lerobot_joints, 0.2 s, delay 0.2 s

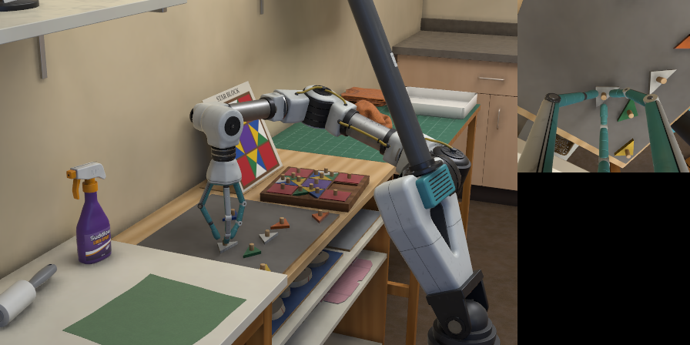R joints 133 6 -92 81 -73 93 60, 581 138 800, 0 0 -100, -97 -25 0, 25, tips 0 -19 199, 16 9 200, -16 9 200. Torso joints 72. Base. Camera -508 1644 1590, 52 -79 -32, -84 -55 0
{"j1.pos": 133.0, "j2.pos": 6.3, "j3.pos": -92.1, "j4.pos": 80.9, "j5.pos": -73.0, "j6.pos": 92.7, "j7.pos": 60.2, "grip.pos": 14, "thumb_x.pos": 0.0, "thumb_y.pos": -18.7, "thumb_z.pos": 199.4, "index_x.pos": 16.2, "index_y.pos": 9.3, "index_z.pos": 199.9, "middle_x.pos": -16.0, "middle_y.pos": 9.4, "middle_z.pos": 199.7, "t1.pos": 72.2, "forward.pos": 0.0, "left.pos": 0.0, "turn_left.pos": 0.0}

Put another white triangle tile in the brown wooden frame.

{"j1.pos": 132.3, "j2.pos": 6.4, "j3.pos": -92.8, "j4.pos": 81.7, "j5.pos": -73.8, "j6.pos": 91.7, "j7.pos": 60.6, "grip.pos": 4, "thumb_x.pos": 0.0, "thumb_y.pos": -10.0, "thumb_z.pos": 198.9, "index_x.pos": 6.9, "index_y.pos": 4.4, "index_z.pos": 198.9, "middle_x.pos": -8.0, "middle_y.pos": 4.4, "middle_z.pos": 198.7, "t1.pos": 72.1, "forward.pos": 0.0, "left.pos": 0.0, "turn_left.pos": 0.0}
